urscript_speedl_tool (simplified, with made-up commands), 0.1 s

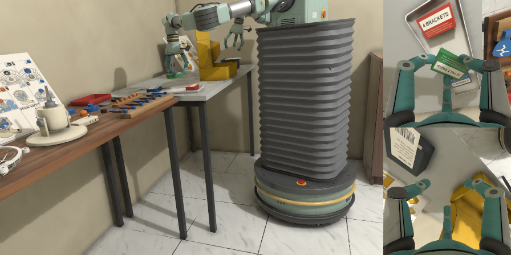R 262 103 2004, -24 94 24, -27 17 -95, 75, tips 0 -46 147, 39 23 147, -39 23 146. L -93 174 1499, 0 100 0, -16 0 -99, 52, tips 0 34 146, 29 -17 146, -30 -18 146. Base. Camera 1029, -3 30 95, 100 10 0

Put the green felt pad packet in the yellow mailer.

right: speedl(in_tool([0.000, 0.000, 0.000, 0.00, 0.00, 0.00]), a=5)
right: rq_move(120)
right: set_thumb([0.000, 0.000, 0.000])
right: set_index([0.000, 0.000, 0.000])
right: set_middle([0.000, 0.000, 0.000])
left: speedl(in_tool([-0.006, 0.002, -0.004, 0.00, 0.00, 0.00]), a=5)
left: rq_move(189)
left: set_thumb([0.000, 0.000, 0.000])
left: set_index([0.000, 0.000, 0.000])
left: set_middle([0.000, 0.000, 0.000])
set_base([0.000, 0.000, 0.00])
